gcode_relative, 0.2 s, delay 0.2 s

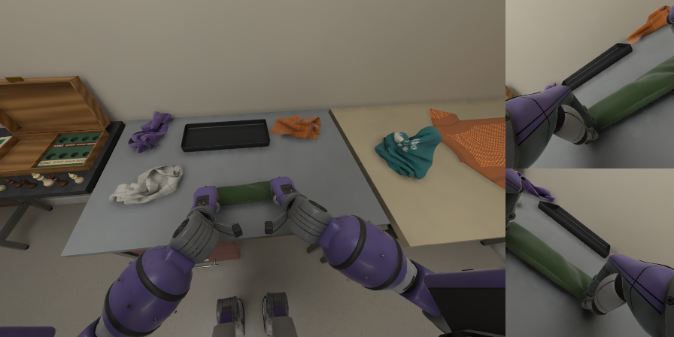R 383 -102 823, 19 2 -98, 98 10 19, 0, tips 15 39 125, 21 50 125, 2 46 125, -13 47 122. L 372 97 824, 20 1 -98, -97 -10 -20, 0, tips 15 -40 125, 22 -52 126, 3 -47 125, -13 -47 121. Base. Head -5 55. Camera 143 -6 1341, 57 -5 -82, -9 -100 0

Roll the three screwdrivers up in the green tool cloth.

T2 G91 G1 X0.0 Y0.0 Z0.0 A0.0 B0.3 C0.0 S0.0
